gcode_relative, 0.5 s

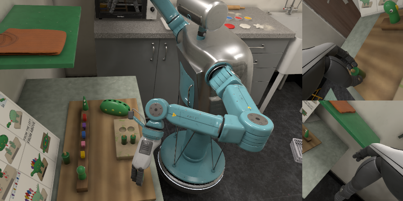R 461 -155 347, 0 0 -100, 100 0 0, 96, tips 15 -12 123, 21 106 124, 4 106 125. L 517 487 52, 0 0 -100, -49 -87 0, 26, tips 15 -26 125, 21 -66 126, 4 -67 125. Base. Camera 643 907 720, -24 -73 -63, -97 25 8

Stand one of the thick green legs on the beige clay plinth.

T2 G91 G1 X-0.2 Y0.1 Z-3.1 A0.0 B0.0 C0.0 S5.5
T2 M100 (thumb) -0.1 -7.0 -1.5
T2 M100 (index) 0.2 6.8 -1.3
T2 M100 (middle) 0.0 3.6 -0.6
